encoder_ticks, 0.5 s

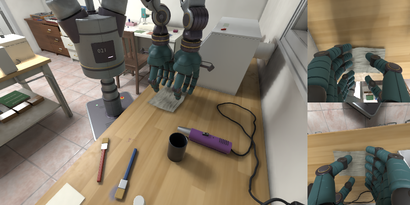R joints -28 65 4 94 -38 35 -56, 601 204 923, 3 2 -100, -50 87 1, 49, tips 0 -40 232, 37 38 235, 0 38 235, -37 37 235. L joints 0 53 -14 93 -16 34 125, 712 274 922, -2 -1 -100, 50 -87 -1, 50, tips 0 40 232, 37 -37 234, 0 -37 234, -37 -37 234. Torso joints 240. Camera 1205 -162 1384, -67 36 -65, 47 88 1
1732,2788,2091,3123,1616,2442,1409,49,0,-40,232,37,38,235,0,38,235,-37,37,235,2043,2650,1892,3105,1868,2439,3475,50,0,40,232,37,-37,234,0,-37,234,-37,-37,234,240

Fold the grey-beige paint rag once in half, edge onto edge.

1733,2800,2090,3113,1614,2440,1407,50,0,-41,232,37,37,235,0,37,235,-37,37,235,2044,2660,1891,3101,1869,2433,3476,50,0,40,232,37,-38,235,0,-38,235,-37,-38,235,240
